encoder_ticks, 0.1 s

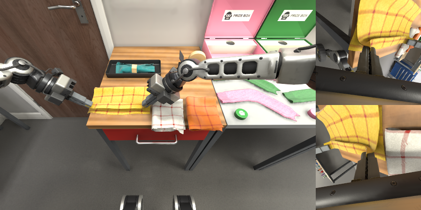R joints 82 26 -107 90 -69 34 48, 445 45 837, -1 67 -74, 0 -74 -67, 2. L joints 78 65 -101 86 -47 59 1, 442 263 838, 0 -67 -74, 1 -74 67, 2. Torso joints 384. Base. Head 0 52. Camera 115 0 1250, 62 0 -79, 0 -100 0
2983,2341,832,3075,1267,2435,2590,2,2933,2791,898,3028,1510,2716,2056,2,384,0,0,2048,2048,2640

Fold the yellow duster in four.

2985,2342,825,3084,1257,2425,2599,3,2930,2795,897,3033,1506,2712,2055,3,384,0,0,2048,2048,2640
